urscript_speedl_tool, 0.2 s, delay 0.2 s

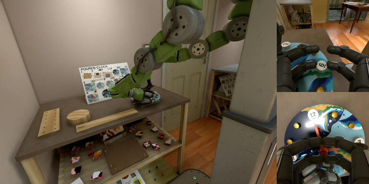R 24 304 845, -5 100 9, 96 3 27, 0, tips 18 -7 130, 18 6 130, -18 9 123, -18 -6 123. L 89 310 753, 92 29 27, 28 0 -96, 12, tips 18 14 130, 18 -14 131, -18 -18 132, -18 15 131. Base. Camera 1211, -2 34 94, 100 5 0

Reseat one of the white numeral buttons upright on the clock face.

speedl(in_tool([-0.001, 0.001, -0.001, 0.00, 0.00, 0.00]), a=5) # right
rq_move(255) # right
set_thumb([0.000, 0.000, 0.000]) # right
set_index([0.000, 0.000, 0.000]) # right
set_middle([0.000, 0.000, 0.000]) # right
set_ring([0.000, 0.000, 0.000]) # right
speedl(in_tool([0.018, 0.004, -0.002, 0.00, 0.00, 0.00]), a=5) # left
rq_move(230) # left
set_thumb([0.000, 0.000, 0.000]) # left
set_index([0.000, 0.000, 0.000]) # left
set_middle([0.000, 0.000, 0.000]) # left
set_ring([0.000, 0.000, 0.000]) # left
set_base([0.000, 0.000, 0.00])
